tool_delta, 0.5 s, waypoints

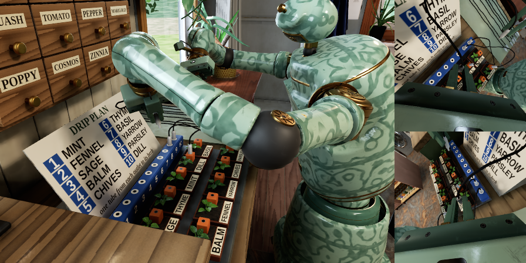R -18 284 838, -15 70 -70, -83 30 47, 12. L -106 276 650, 4 83 55, 94 -22 27, 11. Base. Camera 463, 0 44 90, 100 1 0

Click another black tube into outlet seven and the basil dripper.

R502493506500501502489 L494485496500499500489 B500500500
